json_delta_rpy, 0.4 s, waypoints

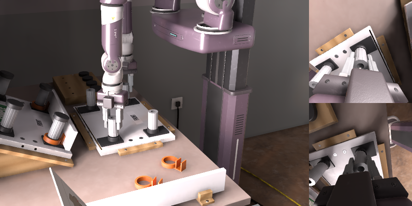R 270 -133 85, 0 0 -100, -99 13 0, 35. L 420 158 82, 1 1 -100, 76 -65 1, 35. Base. Camera 772 1274 671, -38 -83 -40, -91 41 1

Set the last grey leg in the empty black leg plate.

{"right": {"position": {"x": -1.1, "y": 0.9, "z": -3.8}, "rotation": {"roll": -0.3, "pitch": 0.2, "yaw": -48.9}, "grip": 0.48}, "left": {"position": {"x": 1.5, "y": 0.7, "z": 0.3}, "rotation": {"roll": 0.4, "pitch": 1.1, "yaw": -53.6}, "grip": 0.00}, "base": {"forward": -0.1, "left": 0.0, "turn_left": 0.0}}
